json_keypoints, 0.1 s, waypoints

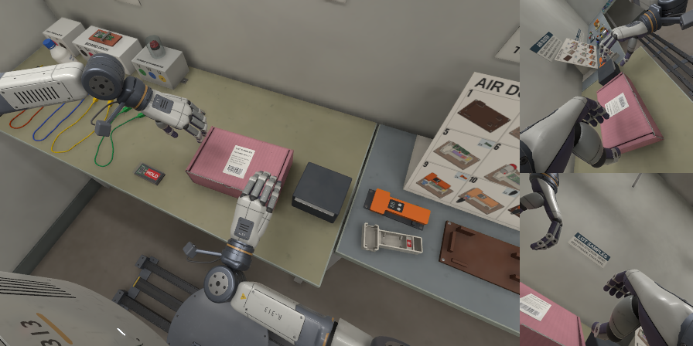R 443 -58 167, 88 5 -47, 47 3 88, 60, tips 15 9 124, 21 84 126, 4 84 125, -13 85 122, -28 87 109. L 492 179 191, 14 3 -99, -25 97 0, 55, tips 15 -12 125, 21 -82 125, 4 -82 126, -13 -82 122, -27 -84 109. Base. Camera 229 -204 734, 39 26 -88, 43 -90 -7
{"right": {"points": [337.3, -63.8, 222.6, 424.8, -58.8, 131.4, 461.9, -56.7, 202.0], "thumb": [14.7, 9.2, 124.2], "index": [21.1, 84.1, 125.5], "middle": [3.7, 83.9, 125.2], "ring": [-12.8, 85.1, 122.0], "little": [-27.8, 86.8, 109.2]}, "left": {"points": [475.8, 174.6, 309.5, 483.2, 214.9, 190.6, 501.7, 142.2, 190.8], "thumb": [14.9, -12.0, 124.7], "index": [20.7, -81.9, 125.2], "middle": [3.5, -82.2, 125.5], "ring": [-12.8, -81.9, 121.9], "little": [-27.3, -84.2, 109.4]}, "base": [0.0, 0.0, 0.000]}

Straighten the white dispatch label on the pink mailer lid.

{"done": true}
